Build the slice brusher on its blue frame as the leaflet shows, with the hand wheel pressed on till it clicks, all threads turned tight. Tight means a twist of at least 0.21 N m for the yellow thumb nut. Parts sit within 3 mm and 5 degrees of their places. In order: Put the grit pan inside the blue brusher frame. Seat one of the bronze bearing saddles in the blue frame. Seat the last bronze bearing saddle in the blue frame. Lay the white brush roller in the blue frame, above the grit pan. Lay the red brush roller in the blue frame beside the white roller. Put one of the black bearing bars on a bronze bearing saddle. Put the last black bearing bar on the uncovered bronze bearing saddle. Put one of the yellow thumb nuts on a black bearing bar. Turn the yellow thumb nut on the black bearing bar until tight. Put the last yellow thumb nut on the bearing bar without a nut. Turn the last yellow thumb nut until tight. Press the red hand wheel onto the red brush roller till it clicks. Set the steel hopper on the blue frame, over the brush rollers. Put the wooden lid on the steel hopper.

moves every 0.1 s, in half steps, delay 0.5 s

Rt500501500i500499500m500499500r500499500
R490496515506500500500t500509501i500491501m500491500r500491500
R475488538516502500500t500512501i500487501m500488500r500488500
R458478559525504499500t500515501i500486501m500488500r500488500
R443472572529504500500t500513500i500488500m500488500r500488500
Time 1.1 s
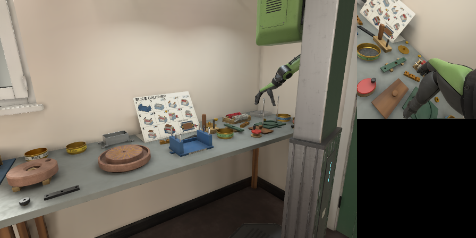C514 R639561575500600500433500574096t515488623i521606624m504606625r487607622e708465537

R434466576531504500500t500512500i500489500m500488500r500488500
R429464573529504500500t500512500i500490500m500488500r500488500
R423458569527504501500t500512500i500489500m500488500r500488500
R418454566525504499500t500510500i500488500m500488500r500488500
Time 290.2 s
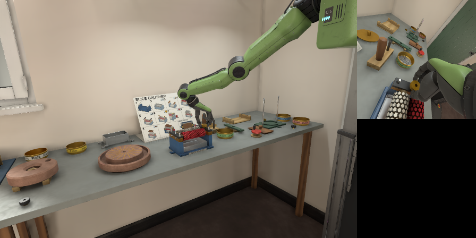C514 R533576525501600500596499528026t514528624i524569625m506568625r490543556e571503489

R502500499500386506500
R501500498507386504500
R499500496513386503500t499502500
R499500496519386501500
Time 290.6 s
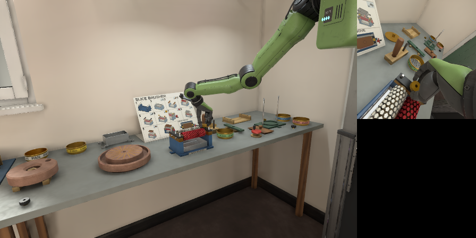C514 R534576525496600494570507571028t514526624i524569625m506569625r490543556e592515493

R501502496526386503500
R502502493522406504500i500499500
R501502496514450505500
R499500496t500499500i500497500
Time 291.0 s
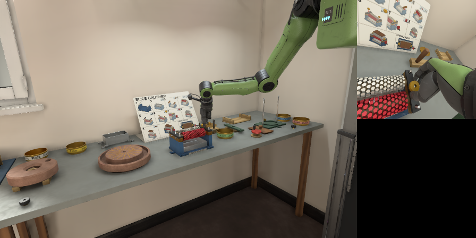C514 R534576525499600493498507600028t514526624i524568625m506569625r490543556e612518500

R498500499500500500500i500496499
R499500498500500500500
Ri499496499
R502500499i499497499
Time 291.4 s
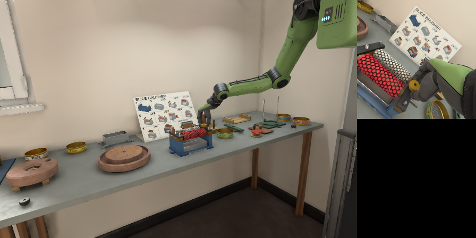C514 R535576525498600508432493573027t514527624i524570625m506569625r490543556e626515507

Rt502505500i499500500m501495500r500497511
Ri500501500
Rt501505500m501498500
Rt501503499i500498500m500498499r500500502
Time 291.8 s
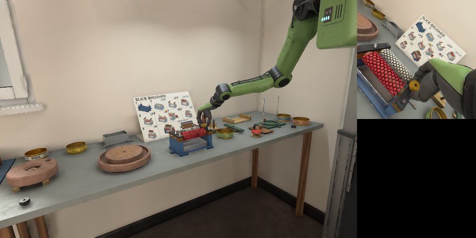C514 R534576524497600508431492572027t513527624i524569625m506569625r490543556e626515507

Rt501509497i499494499m500494497r500501498
Rt502514495i499491498m499491496r500500497
R498500501494522500500t502515495m499491496r500500497
R499498502482566496500t501513497i499493499m500492498r500500497
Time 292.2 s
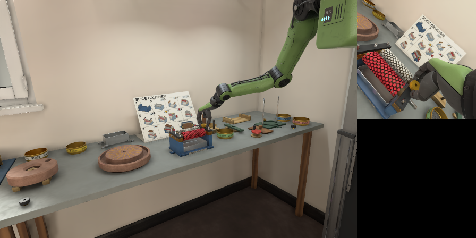C514 R534576524497600508431492572025t514529625i524570625m506567626r490540565e626515507

R497498503476600496500t501511497i499494499m500494498r500500497
R497500503476614496500t500511497i499495499m500495499r500500497
R499500502482618496500t501513496i499495499r500500497
R501498502489618497500t502516496i499495499m500494499r500501497
R500500500495618497500t503518495i499494499m500494498r500501497
